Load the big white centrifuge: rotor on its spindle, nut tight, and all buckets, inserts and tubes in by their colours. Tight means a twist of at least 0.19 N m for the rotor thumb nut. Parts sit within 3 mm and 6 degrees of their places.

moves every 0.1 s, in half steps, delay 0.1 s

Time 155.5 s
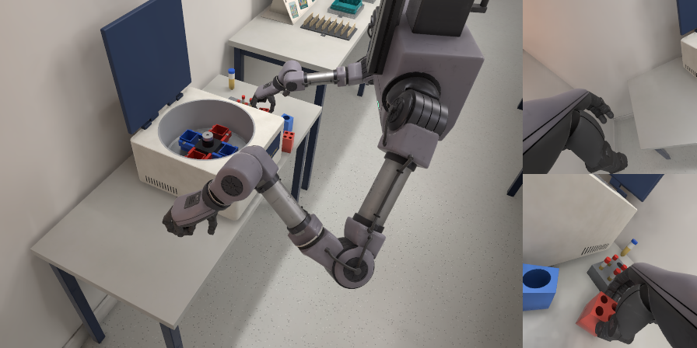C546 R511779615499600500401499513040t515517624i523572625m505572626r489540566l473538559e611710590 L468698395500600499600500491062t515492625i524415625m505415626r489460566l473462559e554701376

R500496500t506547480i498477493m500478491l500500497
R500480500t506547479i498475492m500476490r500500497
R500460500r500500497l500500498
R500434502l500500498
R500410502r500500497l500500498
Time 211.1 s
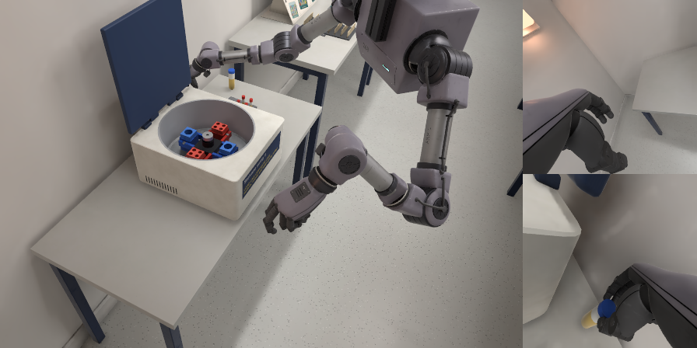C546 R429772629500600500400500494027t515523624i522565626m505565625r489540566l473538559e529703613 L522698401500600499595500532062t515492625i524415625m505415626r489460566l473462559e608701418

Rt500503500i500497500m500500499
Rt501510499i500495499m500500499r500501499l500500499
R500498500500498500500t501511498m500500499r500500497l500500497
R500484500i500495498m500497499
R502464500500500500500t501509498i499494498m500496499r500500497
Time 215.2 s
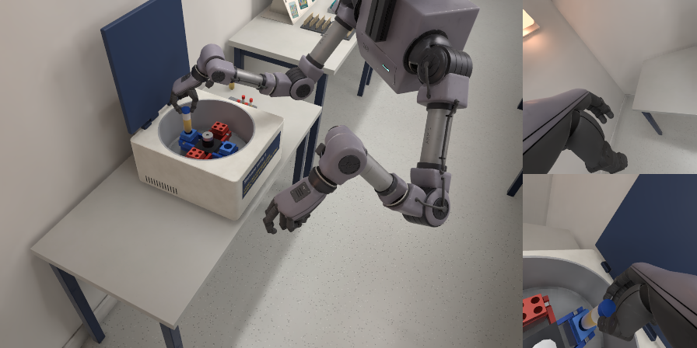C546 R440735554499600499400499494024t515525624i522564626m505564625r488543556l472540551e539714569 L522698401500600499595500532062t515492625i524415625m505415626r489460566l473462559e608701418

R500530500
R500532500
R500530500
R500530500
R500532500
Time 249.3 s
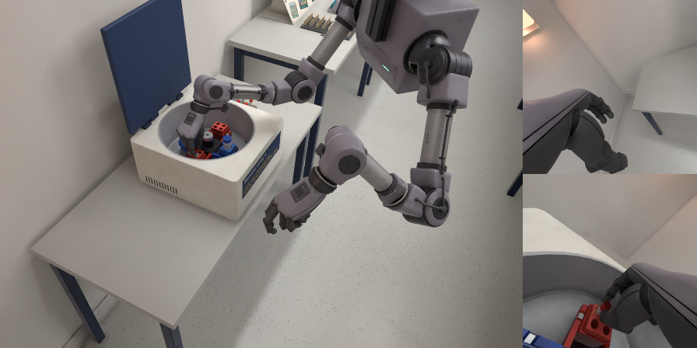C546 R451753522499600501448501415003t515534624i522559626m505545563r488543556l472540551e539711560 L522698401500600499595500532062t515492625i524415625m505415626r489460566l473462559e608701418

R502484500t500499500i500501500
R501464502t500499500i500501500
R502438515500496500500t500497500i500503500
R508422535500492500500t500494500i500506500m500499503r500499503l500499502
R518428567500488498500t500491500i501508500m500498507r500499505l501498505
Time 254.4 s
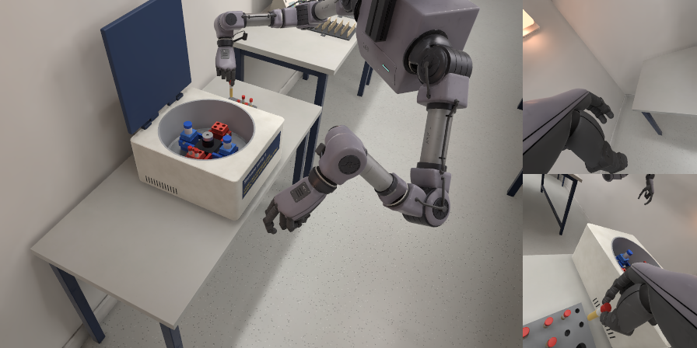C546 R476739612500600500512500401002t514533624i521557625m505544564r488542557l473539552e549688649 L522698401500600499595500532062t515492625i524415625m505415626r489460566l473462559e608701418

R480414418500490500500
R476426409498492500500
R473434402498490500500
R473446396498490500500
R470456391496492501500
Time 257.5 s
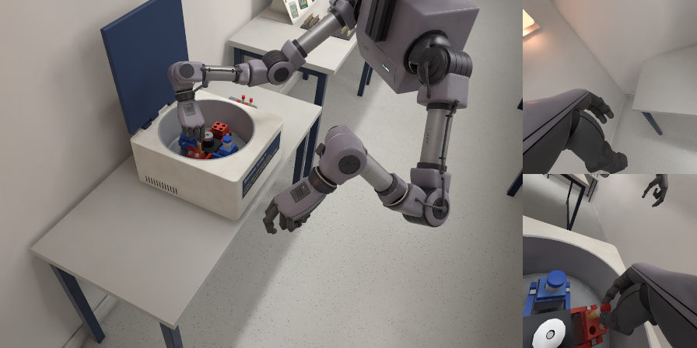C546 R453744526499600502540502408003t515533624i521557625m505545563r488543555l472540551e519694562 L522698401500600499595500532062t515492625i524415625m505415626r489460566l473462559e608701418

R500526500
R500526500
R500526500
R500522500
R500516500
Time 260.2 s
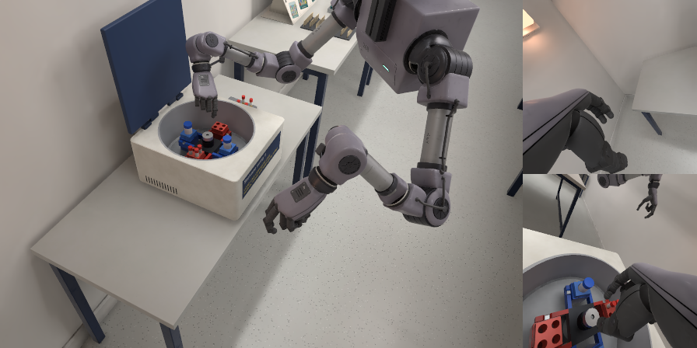C546 R463732553494600496531498405018t515523624i522569625m505543572r489540564l473538557e530709589 L522698401500600500595500532062t515492625i524415625m505415626r489460566l473462559e608701418

R545510615506500493500
R543520614506500491500
R541530614504502493500
R541538614500506498500m500500501
R541548607500506500500
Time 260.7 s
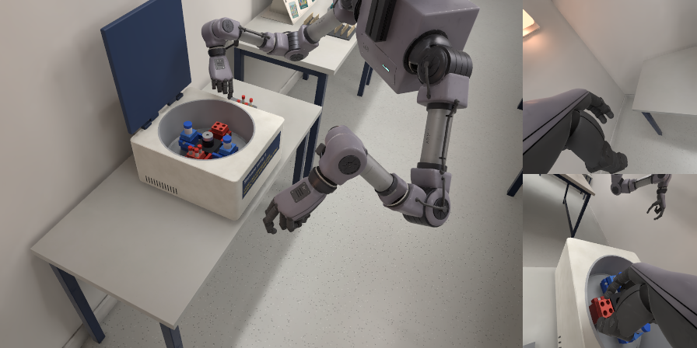C546 R475735585499600501530501405018t515523624i522569625m505543574r489540566l473538559e541705625 L522698401500600499595500532062t515492625i524415625m505415626r489460566l473462559e608701418

R540560603500506500500
R533574589498506500500
R529588580
R520592557500504500500
R514594535500504500500
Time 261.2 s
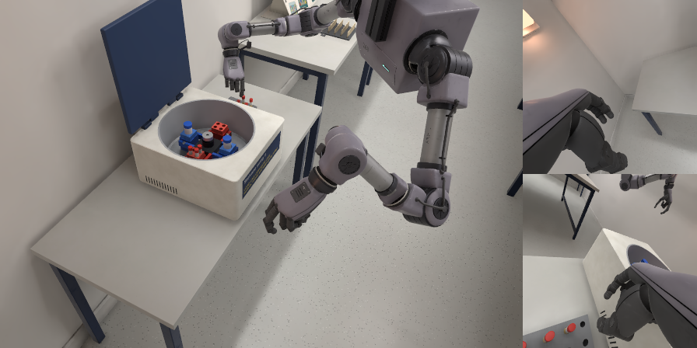C546 R486756613499600500525500403018t515523624i522569625m505543575r489540566l473538559e555696646 L522698401500600499595500532062t515492625i524415625m505415626r489460566l473462559e608701418

R506578516
R503550505
R500526500
hold
R500500500
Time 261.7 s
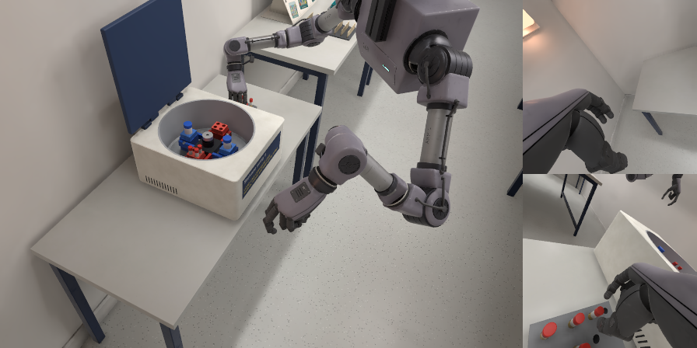C546 R487771616499600500523500403018t515523624i522569625m505543575r489540566l473538559e556702640 L522698401500600499595500532062t515492625i524415625m505415626r489460566l473462559e608701418

hold
hold
hold
R498508500500502498500t500503500i500497500
R498518500t500505500i500496500
R498524500i500496500
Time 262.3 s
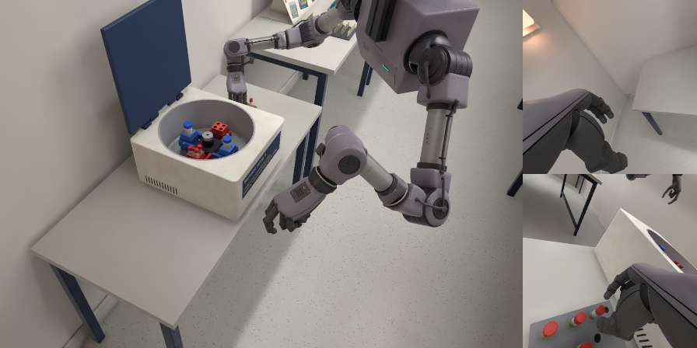C546 R487773616500600500523500403016t515525624i522568625m505543575r489540566l473538559e555702640 L522698401500600499595500532062t515492625i524415625m505415626r489460566l473462559e608701418

R500524500t500504500i500496500
R500520500t500504500i500496500
R500514500t500504500i500496500
Rt500504500i500495500
Rt500504500i500495500
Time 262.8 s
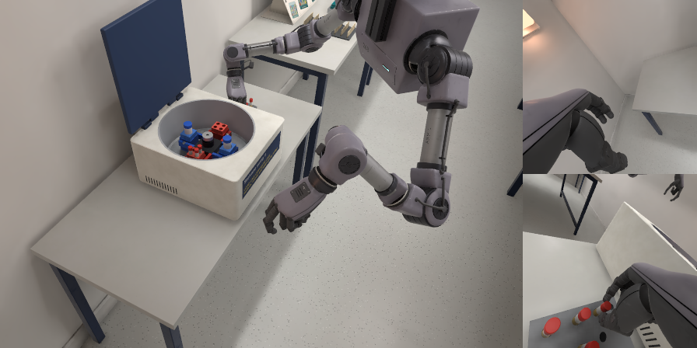C546 R487778616500600500523500403006t515531624i522562625m505543575r489540566l473538559e554705636 L522698401500600499595500532062t515492625i524415625m505415626r489460566l473462559e608701418

Rt500504500i500495500
Rt500501499i500498499
Rt501505498i500495498m500500498r500500499l500500499
Rt501510497i499491496m500500497r500500497l500500497
R500498500t501511497i499490496m500500497
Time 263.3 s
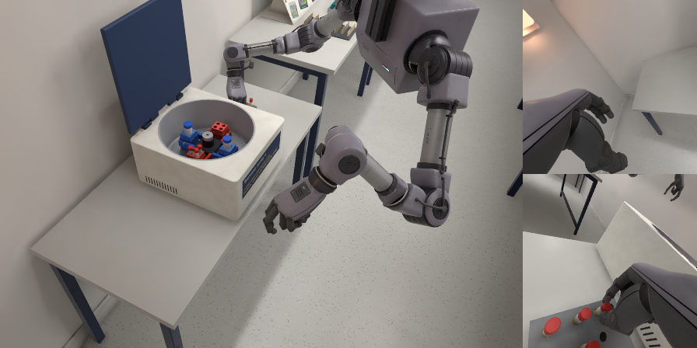C546 R487778616500600500523500403003t515533624i521559625m505543574r489540565l473538559e554705636 L522698401500600499595500532062t515492625i524415625m505415626r489460566l473462559e608701418

R500482500m500500497r500500497
R500466500t502510497m500500497r500500497l500500498
R500454500i499490497m500500497l500500498
R500450500m500500497r500500497l500500498
R499436498m500500497r500501497l500501498
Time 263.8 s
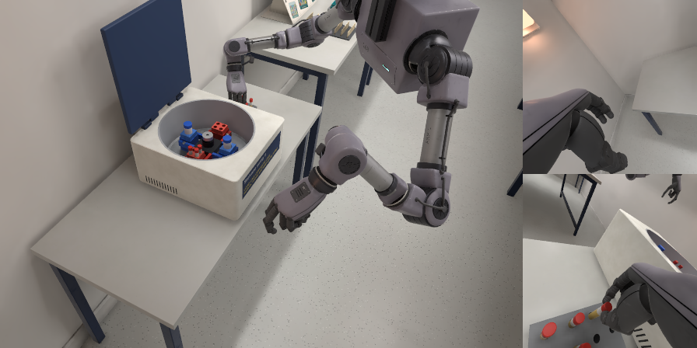C546 R487768616500600501523501403002t514534624i521558625m505543568r489540560l473538555e556700642 L522698401500600499595500532062t515492625i524415625m505415626r489460566l473462559e608701418

R495422495
R490402483498502500500t503510497i499490496m500500497r500501498l500501498
R485388469499504498500
R479388453499504498500m500501497r500501498l500501498
R472396439498506500500
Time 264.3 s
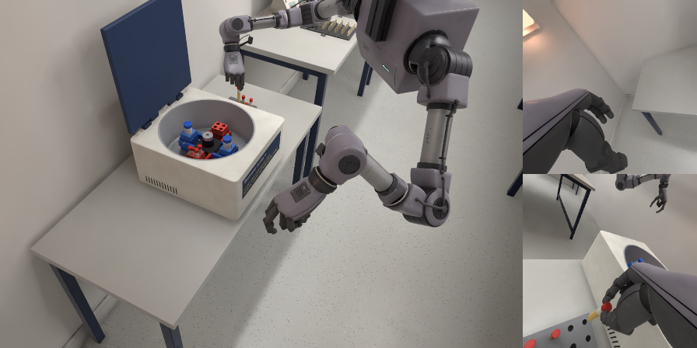C546 R484742609501600501521500402002t514534624i521558625m505544564r488541557l472539552e553687652 L522698401500600499595500532062t515492625i524415625m505415626r489460566l473462559e608701418

R466404423
R462414414500504500500
R456428404500506500500
R452438397500506500500
R449450392498506500500
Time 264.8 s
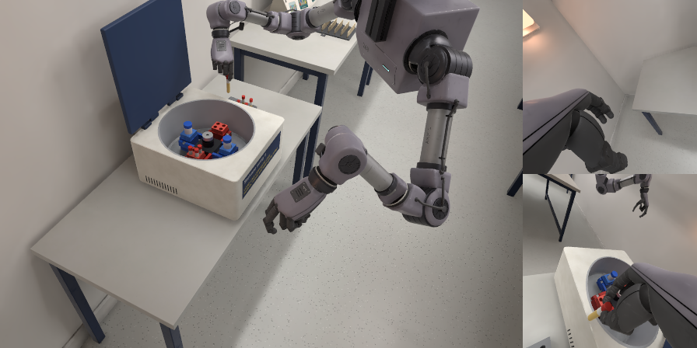C546 R474721588500600500516500401002t514534624i521558625m505544563r488542556l472540551e542694640 L522698401500600499595500532062t515492625i524415625m505415626r489460566l473462559e608701418

R450462390498506501500
R449476386495508503500
R447490385493508504500
R445506383495508503500
R447522385502506500500
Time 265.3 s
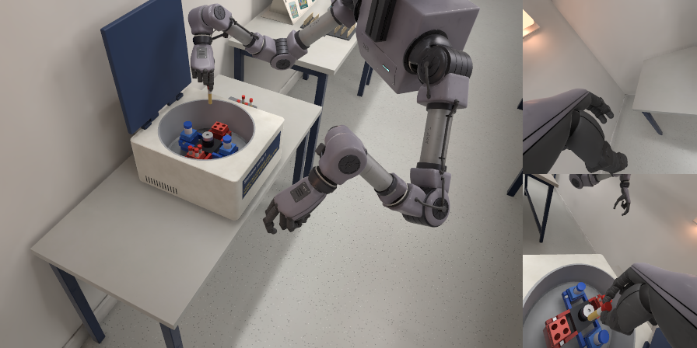C546 R460713557499600496509496401002t514534624i521558625m505544563r488542556l472540551e525703601 L522698401500600499595500532062t515492625i524415625m505415626r489460566l473462559e608701418

R453544393506502500500
R456564404506500500500
R467584428506500500500
R477596453504502501500
R489582479
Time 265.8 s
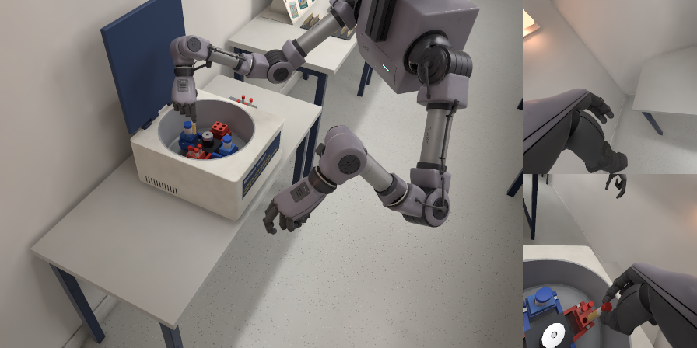C546 R449729532502600500508500400002t514534624i521558625m505544563r488542556l472540551e520698569 L522698401500600499595500532062t515492625i524415625m505415626r489460566l473462559e608701418

R495562495
R498534501
R500514502500502502500t504510497r500501500
hold
hold
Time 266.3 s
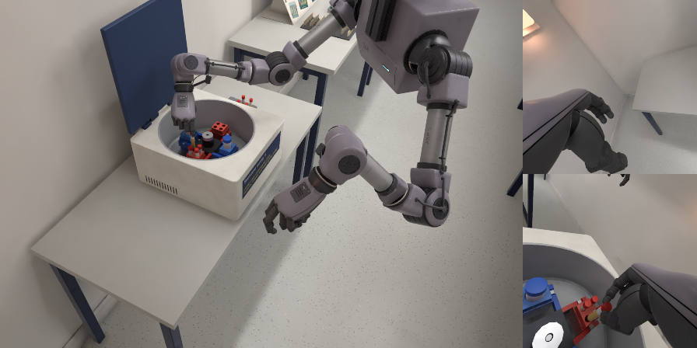C546 R448740530501600500506500400002t515534624i521558625m505544563r488542556l472540551e521698567 L522698401500600499595500532062t515492625i524415625m505415626r489460566l473462559e608701418

R500502502
hold
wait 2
R500504500
R500506500500500502500
R500506498
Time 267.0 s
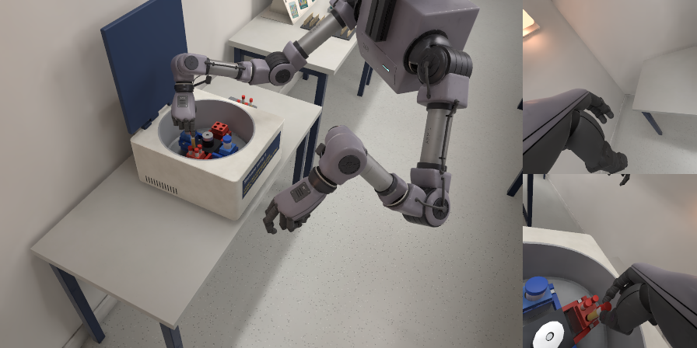C546 R448740530500600500506500400002t516534624i521558625m505544563r488543556l472540551e521699567 L522698401500600499595500532062t515492625i524415625m505415626r489460566l473462559e608701418

R500508498498500501500
R500512500
R500518500
R500522500
R500524500
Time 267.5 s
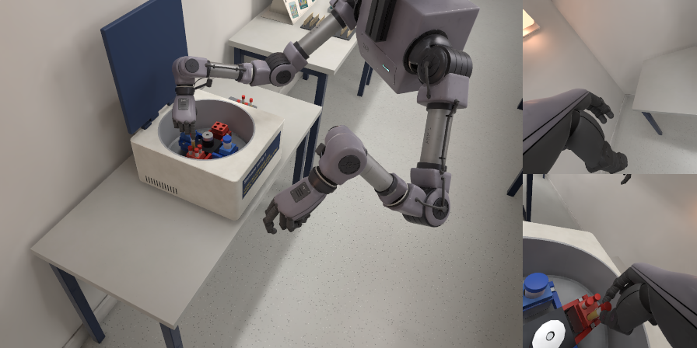C546 R448743530500600499506499400002t516534624i521558625m505544563r488543556l472540551e522699568 L522698401500600499595500532062t515492625i524415625m505415626r489460566l473462559e608701418

R500528500
R500528500
R500526500
R500524500
R500520500
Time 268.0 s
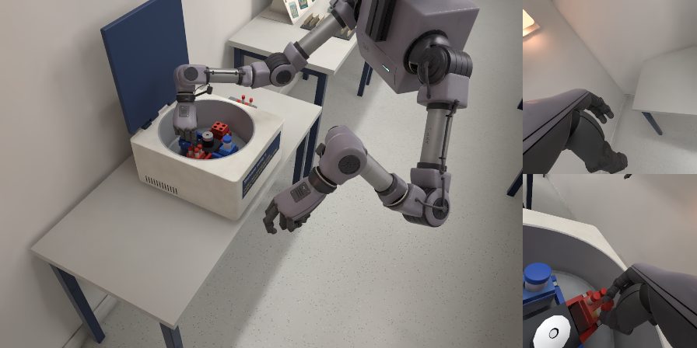C546 R448751530499600499506499400002t516534624i521558625m505544563r488543556l472540551e522699568 L522698401500600499595500532062t515492625i524415625m505415626r489460566l473462559e608701418

R500516500
hold
hold
Rt501510497
hold
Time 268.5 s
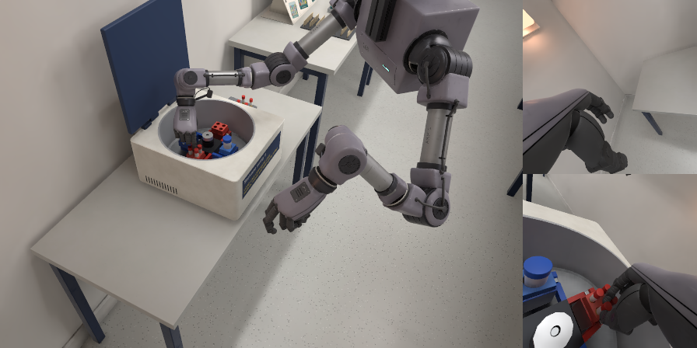C546 R447754530499600499506499400002t516534624i521558625m505544563r488543556l472540551e522699567 L522698401500600499595500532062t515492625i524415625m505415626r489460566l473462559e608701418

hold
Rt501507498i499492497
Rt501502499i500497499
Rt501500500i500501500
R500500500500498498500t501499500
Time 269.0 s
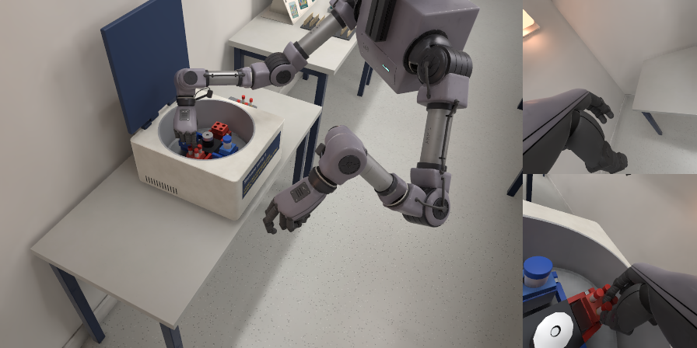C546 R448754530499600499506499400003t515533624i521559625m505544563r488543556l472540551e522699567 L522698401500600499595500532062t515492625i524415625m505415626r489460566l473462559e608701418

R500484500i500501500
R501462502500500500500t500499500i500501500
R508438518t500497500i500503500
R515424539t500496500i500503500
R524430568500498500500t500497500i500503500m500500502r500499501l500499501
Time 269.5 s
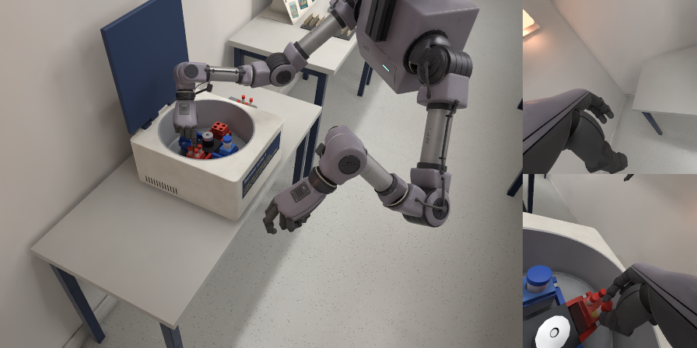C546 R448746531499600499507499400006t515532624i522561625m505544563r488543556l472540551e522700569 L522698401500600499595500532062t515492625i524415625m505415626r489460566l473462559e608701418

R532444593500496498500i500502500m500499506r500499505l500499504
R538464609500494498500m500498507r500497507l501498505
R541476614500494498500i500501500m500499507r500498507l500498505
R540488616500494498500t500499500m500500505r500499505l500499504
R541496616500494498500m500501504r500500503l500500503
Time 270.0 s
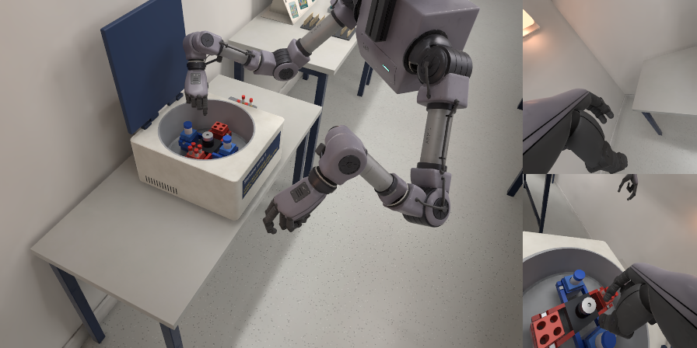C546 R458732559499600500511500401010t515529624i522565625m505543571r489540563l473537557e529707597 L522698401500600499595500532062t515492625i524415625m505415626r489460566l473462559e608701418

R540504616500496498500r500500502
R540510616500496498500
R541518614500494498500l500500501
R540522609500494498500
R539530607500494498500
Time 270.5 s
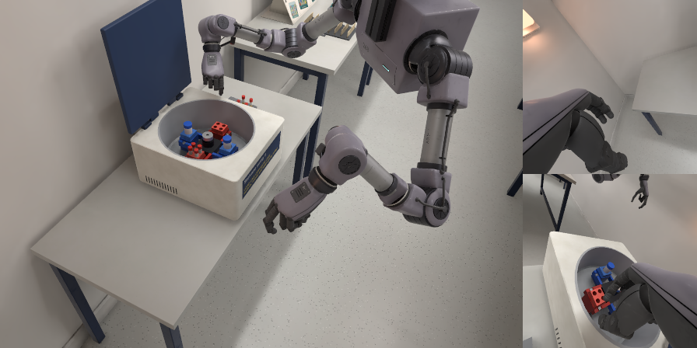C546 R469734590500600500516500401011t515528624i522565625m505544574r489540566l473538559e541700632 L522698401500600500595500532062t515492625i524415625m505415626r489460566l473462559e608701418

R537538606
R539550607500496500500
R535558598500494500500
R531572587500494500500
R526582575500496500500
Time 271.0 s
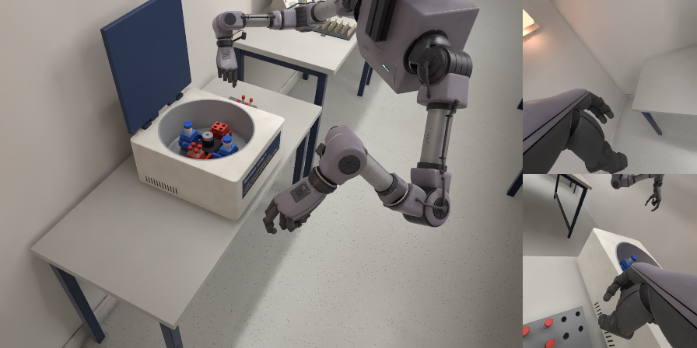C546 R479745616500600500520500402011t515528624i522565625m505544574r489540566l473538560e550690648 L522698401500600500595500532062t515492625i524415625m505415626r489460566l473462559e608701418

R521588555
R513590536502498500500
R507574514502496500500
R501550502
R498524500
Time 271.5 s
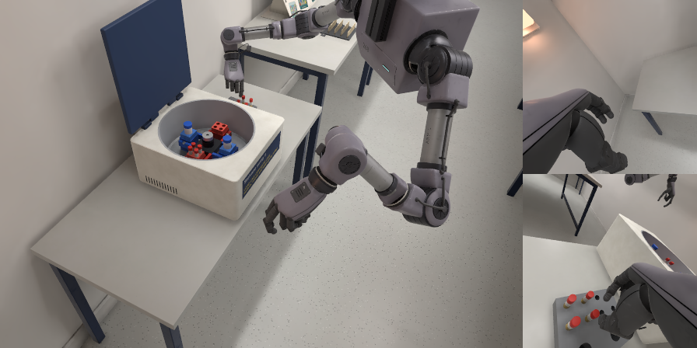C546 R484768630500600500523500403011t515528624i522565625m505544574r489540566l473538560e550696643 L522698401500600499595500532062t515492625i524415625m505415626r489460566l473462559e608701418

hold
R500500502
R500500500
hold
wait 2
R500514500t500502500i500497500
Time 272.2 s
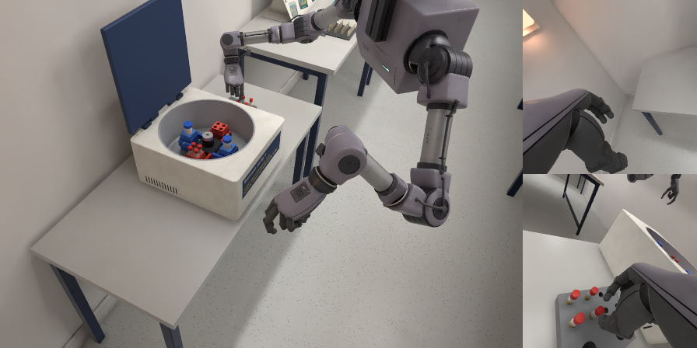C546 R484771630500600501524501403011t515528624i522565625m505544574r489540566l473538560e550698641 L522698401500600499595500532062t515492625i524415625m505415626r489460566l473462559e608701418

R499526498498502500500t500503500i500496500
R499530496i500496500
R500526500t500503500i500495500
R500516500t500503500i500495500
Ri500495500
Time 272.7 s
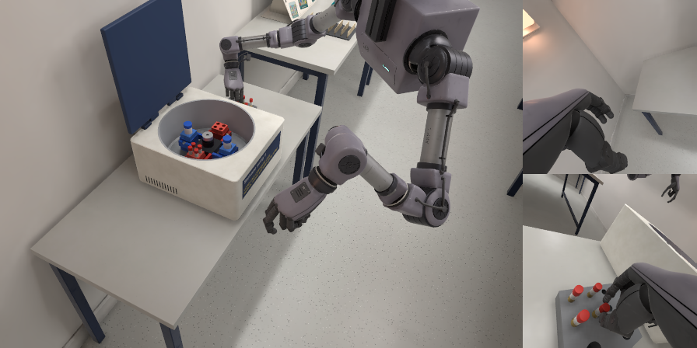C546 R484778629500600500523499403005t515531624i522560626m505544574r489540566l473538560e547701636 L522698401500600499595500532062t515492625i524415625m505415626r489460566l473462559e608701418

Rt500499500i500498499
Rt501504499i500495498m500500499r500500499l500500499
R500498500t501509497i499491496m500500497r500500497l500500497
R500484500t501511497
R500468500t501511497i499490496m500500497r500500497
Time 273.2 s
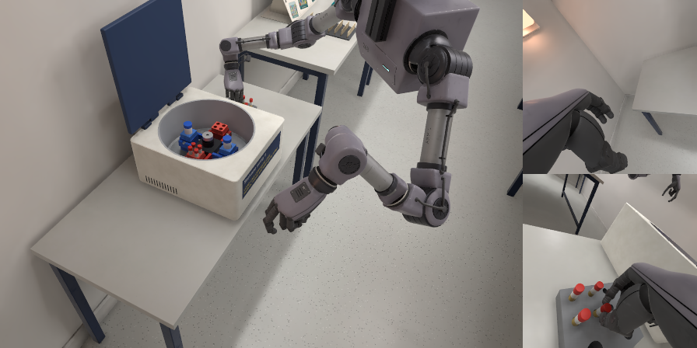C546 R483777629500600500523500403003t515532624i521557625m505544572r489540564l473538558e548701637 L522698401500600499595500532062t515492625i524415625m505415626r489460566l473462559e608701418

R500458502m500500497r500500497l500500498
R500454502m500500497l500500498
R499448498498502500500m500500497r500500497l500500498
R498440491498506500500i499491497m500500497r500501497l500500498
R493422478500512500500
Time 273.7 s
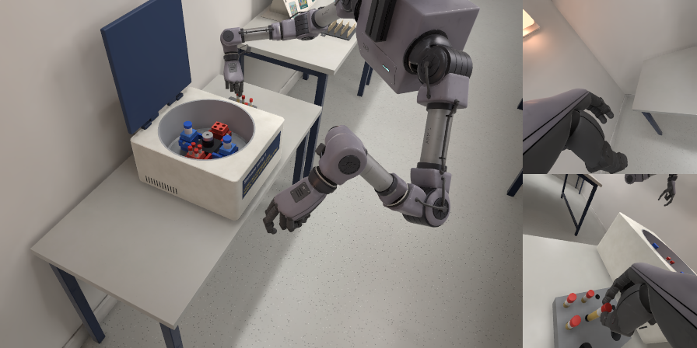C546 R483764629500600500522500402003t514533624i521557625m505544568r489540560l473538555e552693647 L522698401500600499595500532062t515492625i524415625m505415626r489460566l473462559e608701418

R487408462500518498500t503510498m500500497r500501498l500501498
R481408444499520496500
R477410430500520494500i499490496m500500497r500501498l500501498
R475414419501524494500
R476420415502528499500
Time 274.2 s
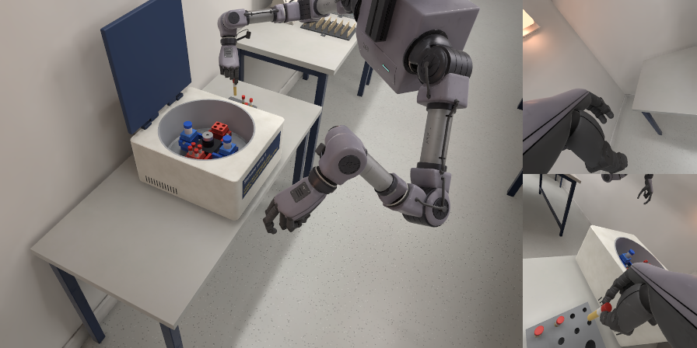C546 R479740615503600501505501400002t514533624i521557625m505544564r488542557l473539552e551683654 L522698401500600499595500532062t515492625i524415625m505415626r489460566l473462559e608701418

R476426409499532504500m500501499r500501499l500501499
R476436407496532507500
R474450398497530505500
R472466394498528501500
R469496389498528501500
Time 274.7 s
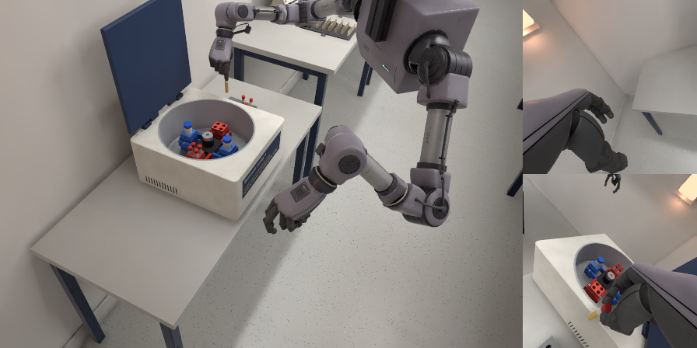C546 R473724592501600500479501402003t514533624i521557625m505545562r488543555l472540551e548690647 L522698401500600499595500532062t515492625i524415625m505415626r489460566l473462559e608701418

R471528397500526500500
R482560427500520500500
R488580458500516500500
R496574484502512500500
R501550496
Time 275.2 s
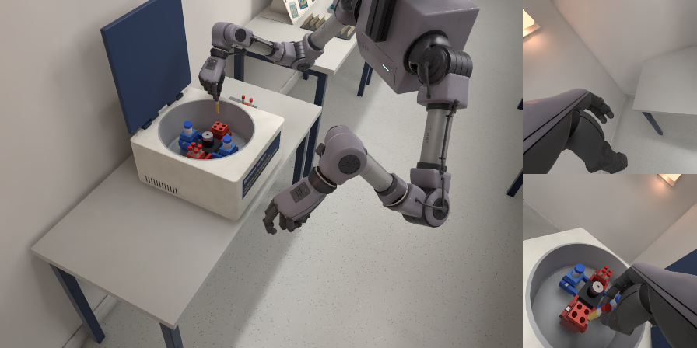C546 R466735569501600499457499410003t514533624i521557625m505545562r488543555l472540551e547715611 L522698401500600499595500532062t515492625i524415625m505415626r489460566l473462559e608701418

R500528500502502500500
hold
Rt504510497l500501500
hold
hold
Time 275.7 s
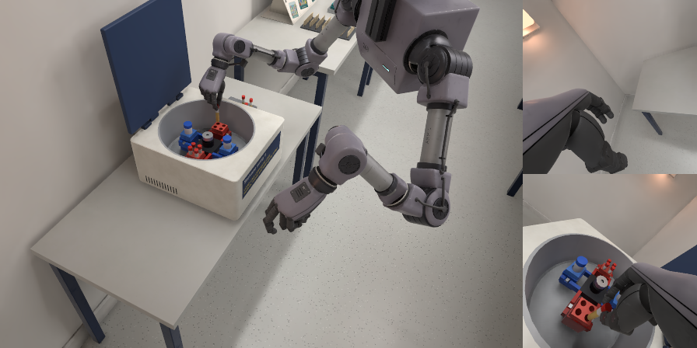C546 R466740568500600500455500410003t515533624i521557625m505545562r488543555l472540551e549716610 L522698401500600499595500532062t515492625i524415625m505415626r489460566l473462559e608701418

R500504498
R501508496501500502500
R503508495503500503500
R503508497504500501500
R500512498
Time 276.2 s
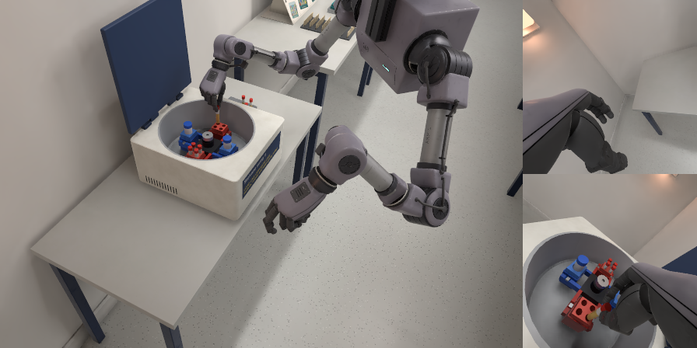C546 R467741568499600501455501410003t516533624i521557625m505545562r488543555l472541551e550717608 L522698401500600499595500532062t515492625i524415625m505415626r489460566l473462559e608701418

R500516500
R500522500
R500526500
R500526500
R500526500
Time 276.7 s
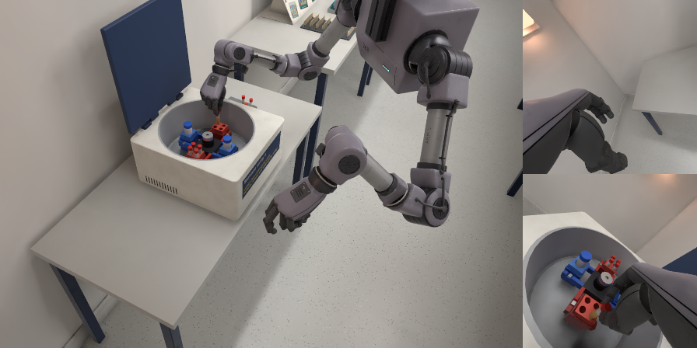C546 R467746568499600502455502411003t516533624i521557625m505545562r488543555l472541551e551718607 L522698401500600499595500532062t515492625i524415625m505415626r489460566l473462559e608701418

R500528498
R502528499
R502520499
R500514500t501510497i499491497
hold
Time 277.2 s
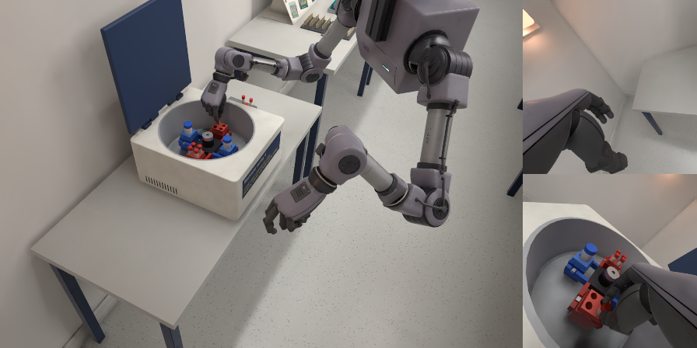C546 R467753567499600502455501410003t516533624i521557625m505545562r488543555l472541551e553720605 L522698401500600499595500532062t515492625i524415625m505415626r489460566l473462559e608701418

hold
hold
R500500500
hold
hold
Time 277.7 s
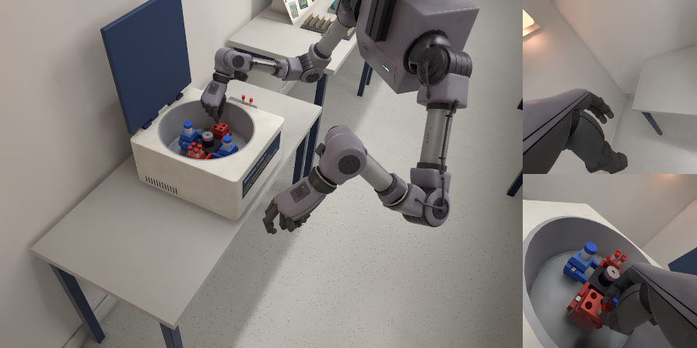C546 R466753567499600502455501411003t515533624i521557625m505545562r488543555l472541551e553719605 L522698401500600499595500532062t515492625i524415625m505415626r489460566l473462559e608701418

hold
R500500500
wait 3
Rt503510497
R502504500t501505499i499496499
R502506500t500499500i500501500
hold
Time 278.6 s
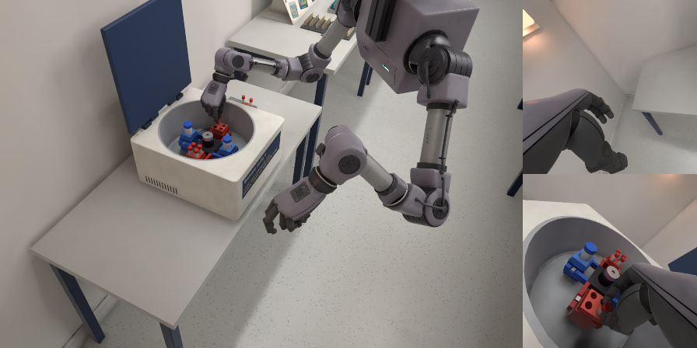C546 R467753568499600502455501410004t514533624i521558626m505545562r488543555l472541551e553719605 L522698401500600499595500532062t515492625i524415625m505415626r489460566l473462559e608701418

R502502499500498500500t500499500i500501500
R500484498t500499500i500501500
R500464502500504500500t500498500i500502500
R503440513500516500500t500495500i500505500m500500501r500499501l500500501
R511426528500528500500t501492500i501509500m500499506r500499505l500499504
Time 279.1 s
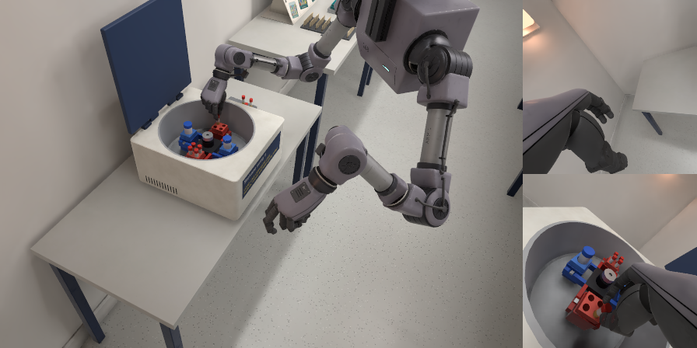C546 R467748568499600502453501412007t514530624i522560626m505545562r488543555l472541551e552719606 L522698401500600499595500532062t515492625i524415625m505415626r489460566l473462559e608701418

R525436556500542500500i501508500m500500507r500499506l501497505
R537454580500552500500m500500506r500500506l501498506
R542480587498554500500t500499500m500500506r500499505
R540500587498554501500i500501500m500499505r500499504l500500503
R537512580498552501500r500498503
